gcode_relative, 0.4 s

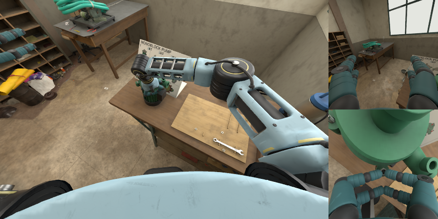R 552 20 195, 26 -16 -95, 21 -95 22, 3, tips 19 -9 109, 19 10 110, -19 6 108, -19 -5 108. L 477 426 527, 100 4 -7, 3 -99 -14, 112, tips 19 66 131, 19 -66 131, -19 -66 131, -19 66 131. Base. Camera 122 -3 674, 53 -4 -84, -8 -100 0

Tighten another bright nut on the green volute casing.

T1 G91 G1 X1.0 Y8.7 Z-1.0 A7.5 B-2.5 C-24.5 S0.0
T1 M100 (thumb) 0.0 -6.0 3.8
T1 M100 (index) 0.0 9.9 7.3
T1 M100 (middle) 0.0 7.3 5.4
T1 M100 (ring) 0.0 -7.3 5.4
